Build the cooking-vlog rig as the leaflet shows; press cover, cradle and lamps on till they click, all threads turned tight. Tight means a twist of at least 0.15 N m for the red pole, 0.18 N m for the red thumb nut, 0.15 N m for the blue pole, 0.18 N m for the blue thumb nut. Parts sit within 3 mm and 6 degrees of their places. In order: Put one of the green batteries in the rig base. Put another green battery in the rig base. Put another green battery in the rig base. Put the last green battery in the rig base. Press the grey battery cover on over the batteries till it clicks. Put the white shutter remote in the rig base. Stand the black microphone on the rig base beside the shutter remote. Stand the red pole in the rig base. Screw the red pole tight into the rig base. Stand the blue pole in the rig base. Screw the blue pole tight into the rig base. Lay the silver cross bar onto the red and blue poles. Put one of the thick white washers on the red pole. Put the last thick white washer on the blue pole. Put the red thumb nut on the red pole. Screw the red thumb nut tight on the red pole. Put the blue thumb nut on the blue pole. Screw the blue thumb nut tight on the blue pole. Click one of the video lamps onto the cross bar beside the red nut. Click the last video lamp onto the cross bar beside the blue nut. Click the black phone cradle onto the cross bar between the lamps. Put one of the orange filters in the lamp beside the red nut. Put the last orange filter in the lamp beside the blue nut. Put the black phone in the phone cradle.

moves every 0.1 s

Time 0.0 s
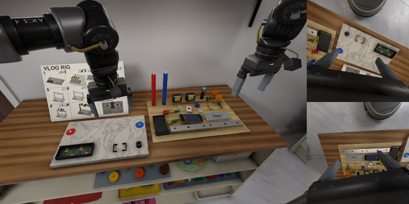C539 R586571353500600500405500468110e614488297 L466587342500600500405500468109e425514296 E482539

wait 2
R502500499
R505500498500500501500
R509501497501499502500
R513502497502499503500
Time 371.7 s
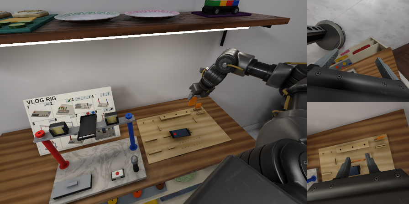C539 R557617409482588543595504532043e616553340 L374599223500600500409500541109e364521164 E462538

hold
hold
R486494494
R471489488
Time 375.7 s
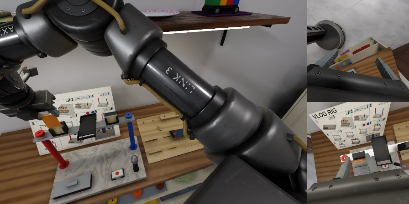C539 R410584337486589544595500530043e478507313 L374598223500600500409500541109e364520164 E462538

R501501501
R502503502
R501503502
R500503502
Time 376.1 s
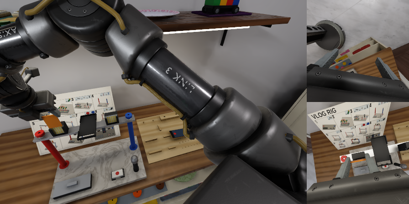C539 R410585337486589544595500530043e479507313 L374598223500600500409500541109e364520164 E462538

R500502502
R500504502
R500505501
R500506500
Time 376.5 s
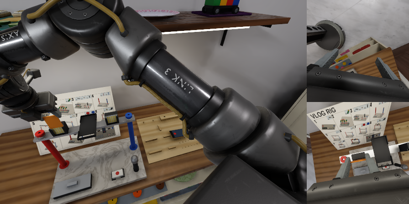C539 R410587338486589544595500530043e478508314 L374598223500600500409500541109e364520164 E462538

R501506499
R501508499
R501510499
R500513500
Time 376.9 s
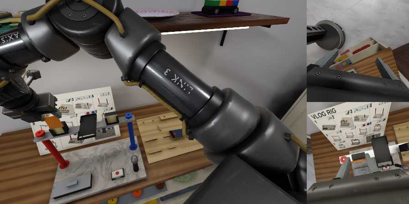C539 R410587338486588546595500530043e478508315 L374598223500600500409500541109e364521164 E462538

R500515500
R500501502500500500500
R500501501499500499500
hold
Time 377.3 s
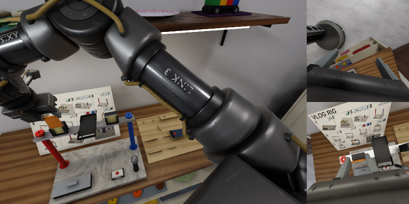C539 R410587338486588545595500530043e478508314 L374598223500600500409500541109e364520164 E462538

hold
hold
hold
R500496499500500502500
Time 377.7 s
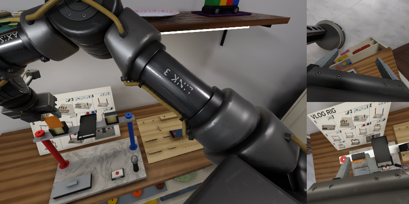C539 R410587338486588545595500530043e478508314 L374598223500600500409500541109e364520164 E462538

R500492498501499503500
R500491498
R501495499501500501500
hold
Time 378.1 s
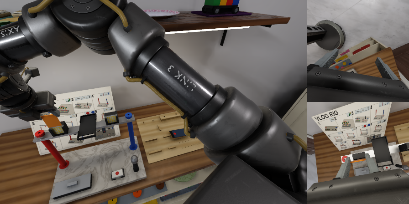C539 R410584337483587546595502530043e479506314 L374598223500600500409500541109e364520164 E462538

hold
hold
hold
R501495500
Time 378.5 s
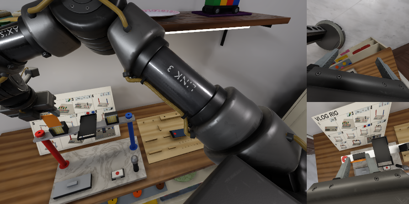C539 R410584337484587546595502530043e479506314 L374598223500600500409500541109e364520164 E462538

R501491500
R500495501498499499500
R499504502497499497500
R499507503
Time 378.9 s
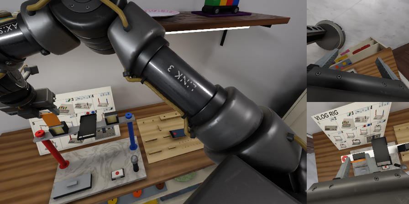C539 R410584338485589544595501531043e479506314 L374598223500600500409500541109e364520164 E462538

R499504502499500499500
hold
hold
hold
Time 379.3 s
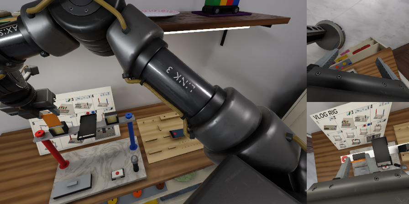C539 R410584338485589544595501531043e479507314 L374598223500600500409500541109e364520164 E462538

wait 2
R500502500
R500504499
R501505499
R501505499
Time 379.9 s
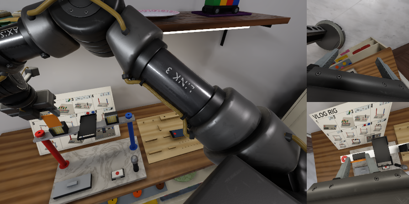C539 R410585338485589544595501531043e479507314 L374598223500600500409500541109e364520164 E462538

R500503501
R499503502
R500504502
R500505501
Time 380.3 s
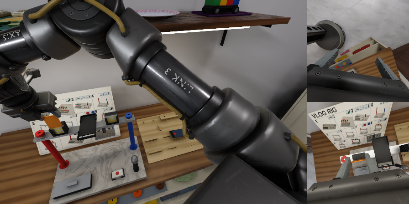C539 R410587338485589544595500531043e478508315 L374598223500600500409500541109e364520164 E462538

R500506500
R500506500
R501508500
R501509500
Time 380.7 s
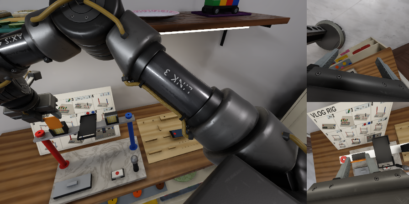C539 R409588338485589544595501531043e478509316 L374598223500600500409500541109e364520164 E462538

R500510500
R500511500
R500512500
R500512500
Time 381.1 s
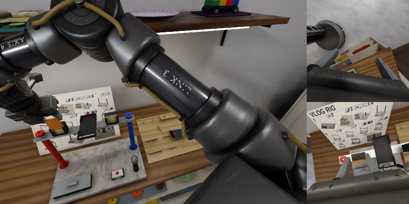C539 R409590338485588544595501531043e477510316 L374598223500600500409500541109e364521164 E462538

R500512500
R500512500
R500512500
R500512500
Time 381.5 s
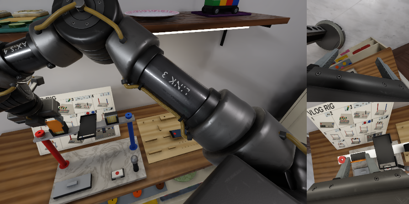C539 R409593338485588544595501531043e477512317 L374598223500600500409500541109e364521164 E462538

R500512501
R500513501
R500513501
R500512502
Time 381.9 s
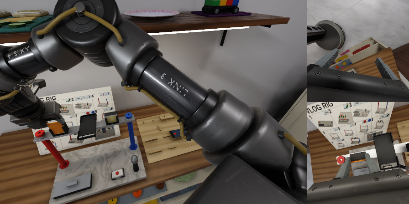C539 R409595338485588544595501531043e476513317 L374598223500600500409500541109e364520164 E462538

hold
R500507501
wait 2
R500504501
R500501500499500499510
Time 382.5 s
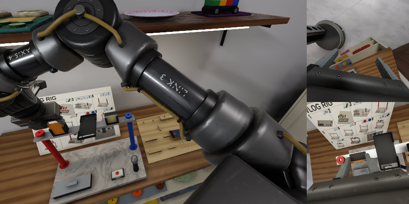C539 R409596338485588544595501531043e476514317 L374598223500600500409500541109e364520164 E462538

R500500500499500499506
hold
hold
hold
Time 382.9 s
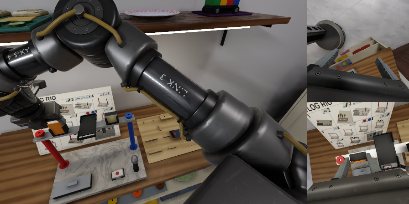C539 R410596338486589544595500531049e476514317 L374598223500600500409500541109e364520164 E462538

hold
hold
R502491496
R505483493
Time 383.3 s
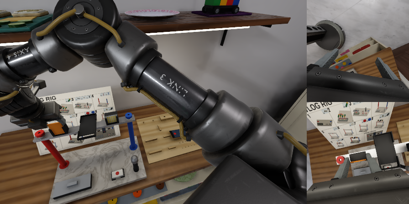C539 R410595337486589543595500531049e477513316 L374598223500600500409500541109e364520164 E462538

R517480500
R531485512e526479518
R543490526501500500500
R548494533501500499509
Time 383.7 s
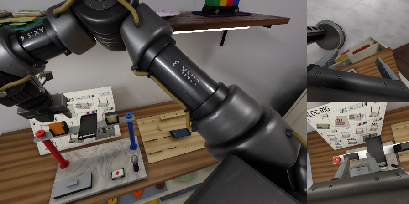C539 R419589341486589544595500531049e485506322 L374598223500600500409500541109e364521164 E462538

R550497536
R549497535
R550497535500501499500
R549497534e544493526
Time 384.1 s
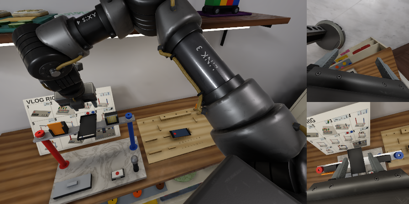C539 R438587354486588545595499531058e502502336 L374598223500600500409500541109e364521164 E462538

R551500534501501498500e545494524
R551503532e545498523
R552508530e547503524
R551512527e549507523
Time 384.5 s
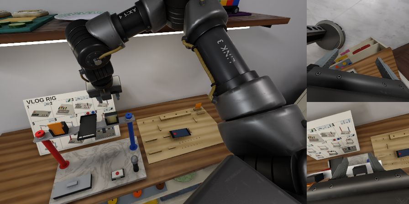C539 R455588366488588546595498530058e520501345 L374598223500600500409500541109e364521164 E462538

R552516526499500500500e550510522
R552518524e551513520
R552519523e551514518
R552520522e554523519
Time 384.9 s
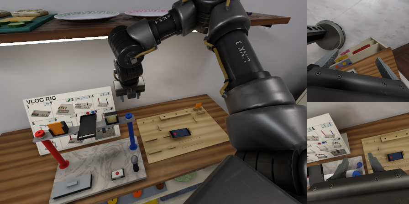C539 R475594375488589545595498530058e539506353 L374598223500600500409500541109e364520164 E462538

R552519523e558529519
R553520523499501500500e559532515
R553520524e559527508
R553520523499500501500e560530503
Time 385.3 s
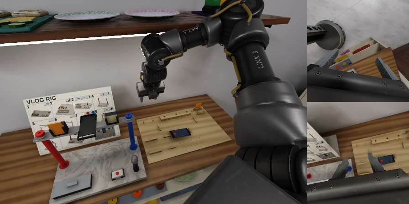C539 R497603385488589544595499530058e561517359 L374598223500600500409500541109e364521164 E462538

R552519522e560535500
R552519522
R552520523
R552520524e553537488
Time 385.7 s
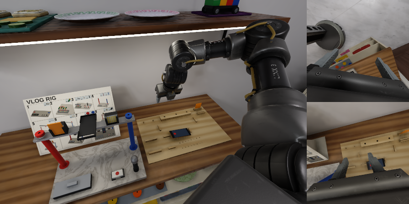C539 R517610394486589543595500530058e583530358 L374598223500600500409500541109e364521164 E462538

R552520523
R551520524
R550521525e537532483
R549523526500500500500e532528483
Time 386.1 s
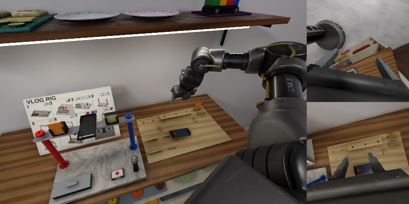C539 R536618404486589543595500531058e600543352 L374598223500600500409500541109e364520164 E462538

R547525528
R545526530
R543528531
R542528532501501501500
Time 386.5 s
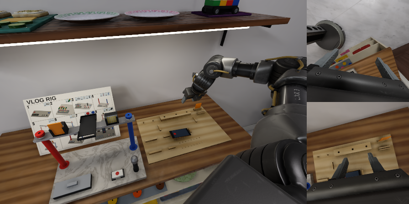C539 R553628415486589543595500531058e608551347 L374598223500600500409500541109e364521164 E462538

R542528532
R542528532
R542528532501500500500e495512504 Le500501500
R540528532e489512509
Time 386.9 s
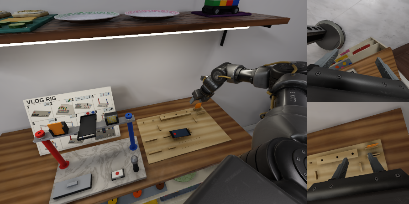C539 R570639427486589544595501530058e608554347 L374598223500600500409500541109e364521164 E462538

R534525528502500500500
R526519523
R515511513
hold
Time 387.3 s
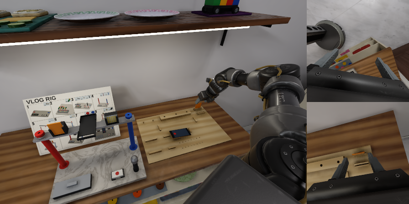C539 R580646436486588545595500530058e604558350 L374598223500600500409500541109e364521164 E462538

R500500500
hold
hold
hold
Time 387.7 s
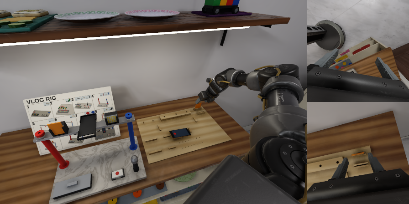C539 R581647436486588545595500530058e604558350 L374598223500600500409500541109e364521164 E462538

R499506503
R498512506
R497517508
R496518509
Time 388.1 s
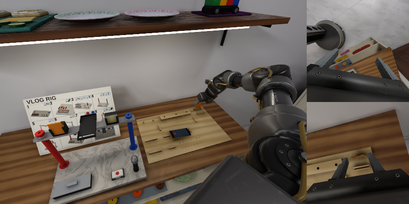C539 R580651439486588545595500530058e601559352 L374598223500600500409500541109e364521164 E462538

R497515507
R498510505
R499504502500499500500
hold
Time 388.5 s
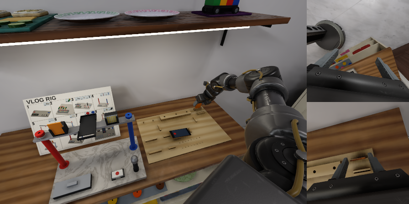C539 R579655440486588545595500530058e597562355 L374598223500600500409500541109e364521164 E462538

R500500500
R500500500500500500479
hold
hold
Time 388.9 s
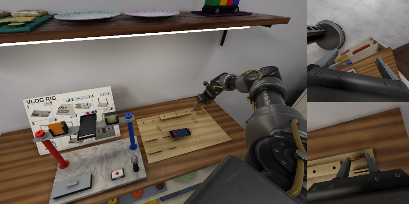C539 R580655440486588545595500531044e597562355 L374598223500600500409500541109e364521164 E462538

hold
hold
R500500500500500500493
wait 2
R500491500
R498483499
R490475493
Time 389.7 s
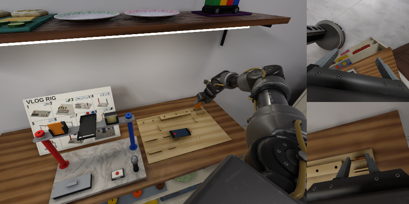C539 R579651440486588545595500531043e598561354 L374598223500600500409500541109e364521164 E462538

R479473485
R467472477
R461474472
R458476470
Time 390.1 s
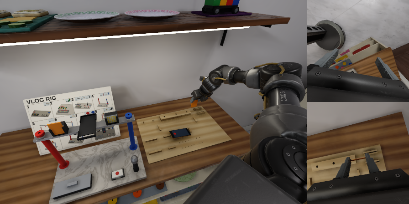C539 R567641432486588545595500530043e604556350 L374598223500600500409500541109e364521164 E462538

R456476469
R455475469e500490499
R456475469e495488503
R456475470
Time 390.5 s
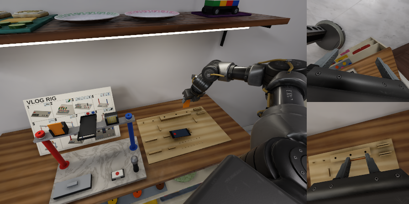C539 R550632420486588545595500530043e605553349 L374598223500600500409500541109e364521164 E462538

R456476470
R456476470
R457476470
R456475470
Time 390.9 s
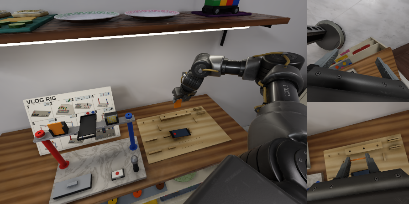C539 R534622408486588545595500531043e600548353 L374598223500600500409500541109e364521164 E462538

R456475470e470480515
R457474470
R458472470499500501500
R458470470499500502500e468469509
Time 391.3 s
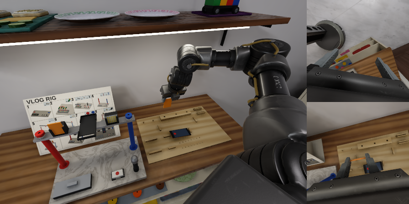C539 R518612396485588545595501530043e589541358 L374598223500600500409500541109e364521164 E462538

R460469471499500503500e467461505
R461466472499499503500e467456501
R461466472499499503500e468463500
R461466473499499503500e467460496
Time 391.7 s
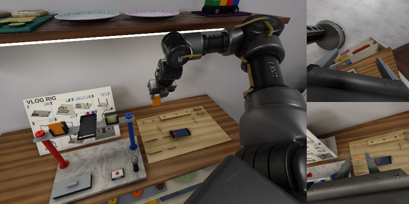C539 R503599385481588544595505531043e576526359 L374598223500600500409500541109e364521164 E462538

R462466473499499503500e467461493
R462465472499499503500e468462491
R460465471499499504500e467464488
R458469470499499504500e465463486
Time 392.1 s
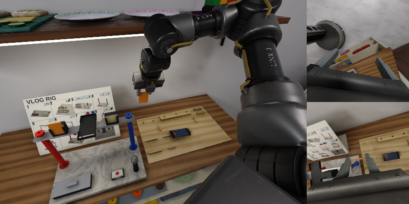C539 R488586375476587543594510532043e563511356 L374598223500600500409500541109e364521164 E462538

R457475469499499503500e461467485
R456485468499500500500e448473485
R455494467500501496500e436478484
R455504467501502493500e428478477
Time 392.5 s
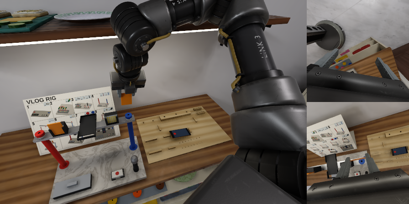C539 R471581362478588543595508532043e544500350 L374598223500600500409500541109e364521164 E462538

R457509467501502493500e427481471
R464510472501501494500e440488473
R472508479501501496500
R485505488
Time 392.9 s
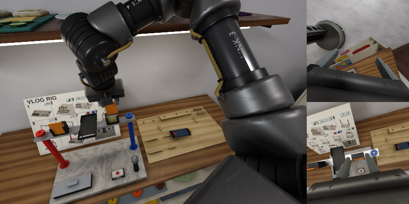C539 R458584352486588545595500530043e521495340 L374598223500600500409500541109e364521164 E462538

hold
hold
hold
hold
